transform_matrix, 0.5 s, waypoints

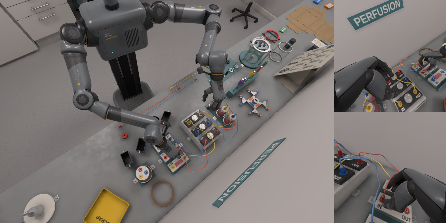R 708 29 863, -6 36 -93, 99 17 1, 32, tips 17 23 124, 26 71 125, 6 71 125, -13 40 67. L 603 244 1066, 0 -26 -97, -100 -1 0, 32, tips 16 -23 123, 26 -71 125, 6 -71 124, -13 -40 66. Base. Camera 809 -140 1780, -33 23 -92, 46 89 6
right matrix: -0.160 0.985 -0.056 0.708 0.916 0.170 0.364 0.029 0.368 0.007 -0.930 0.863; gripper: 0.032; thumb: 0.017 0.023 0.124; index: 0.026 0.071 0.125; middle: 0.006 0.071 0.125; ring: -0.013 0.040 0.067
left matrix: 0.012 -1.000 0.000 0.603 -0.966 -0.012 -0.260 0.244 0.260 0.003 -0.966 1.066; gripper: 0.032; thumb: 0.016 -0.023 0.123; index: 0.026 -0.071 0.125; middle: 0.006 -0.071 0.124; ring: -0.013 -0.040 0.066
base: 0.000 0.000 0.000

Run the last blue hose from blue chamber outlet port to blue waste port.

right matrix: -0.146 0.988 -0.053 0.704 0.922 0.155 0.356 -0.020 0.360 0.003 -0.933 0.975; index: 0.026 0.072 0.125; ring: -0.013 0.041 0.067
left matrix: -0.002 -1.000 -0.012 0.600 -0.968 0.004 -0.253 0.245 0.253 0.011 -0.967 1.070; index: 0.025 -0.072 0.125
